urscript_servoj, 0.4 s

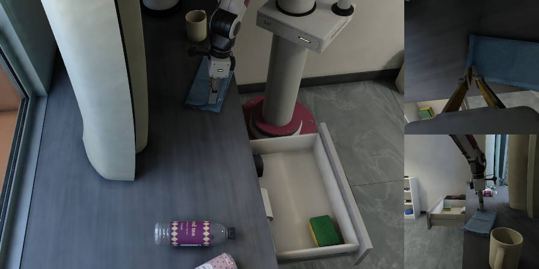R joints -5 40 87 -4 42 56, 649 47 185, 21 -3 -98, -73 -67 -14, 5. Camera 1349 604 1179, -45 -39 -80, -62 78 -3
servoj([-0.0949, 0.6951, 1.5160, -0.0685, 0.7247, 0.9751])
rq_move(247)

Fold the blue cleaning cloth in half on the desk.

servoj([-0.0981, 0.7004, 1.4941, -0.0686, 0.7417, 0.9777])
rq_move(215)
